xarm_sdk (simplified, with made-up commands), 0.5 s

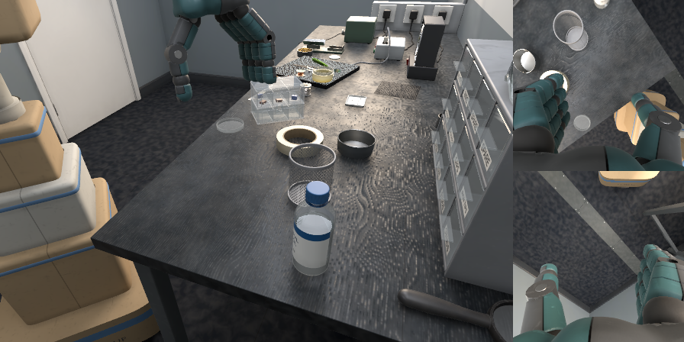R 662 -241 217, 0 0 -100, 0 100 0, 156, tips 0 -96 181, 43 93 184, 14 93 184, -14 93 184, -43 93 184. L 387 494 202, 21 4 -98, 11 -99 -2, 128, tips 0 79 181, 43 -74 184, 14 -74 184, -14 -74 184, -43 -74 184. Camera 952 325 402, -76 31 -58, 40 92 -3
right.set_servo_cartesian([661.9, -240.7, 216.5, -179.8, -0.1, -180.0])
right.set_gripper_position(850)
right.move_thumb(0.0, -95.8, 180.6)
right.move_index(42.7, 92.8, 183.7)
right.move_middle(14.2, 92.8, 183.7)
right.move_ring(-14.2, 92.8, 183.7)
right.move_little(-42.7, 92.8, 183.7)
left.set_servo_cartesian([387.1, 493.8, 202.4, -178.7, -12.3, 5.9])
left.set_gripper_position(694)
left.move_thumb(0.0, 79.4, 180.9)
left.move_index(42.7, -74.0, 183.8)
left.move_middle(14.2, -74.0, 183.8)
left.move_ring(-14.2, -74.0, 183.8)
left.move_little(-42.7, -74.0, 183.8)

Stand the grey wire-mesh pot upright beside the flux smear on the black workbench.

right.set_servo_cartesian([661.7, -241.3, 216.8, -179.8, -0.2, -180.0])
left.set_servo_cartesian([454.0, 537.9, 182.1, -178.5, -31.4, 14.5])
left.set_gripper_position(636)
left.move_thumb(0.0, 68.3, 181.0)
left.move_index(42.7, -69.1, 183.8)
left.move_middle(14.2, -69.1, 183.8)
left.move_ring(-14.2, -69.1, 183.8)
left.move_little(-42.7, -69.1, 183.8)
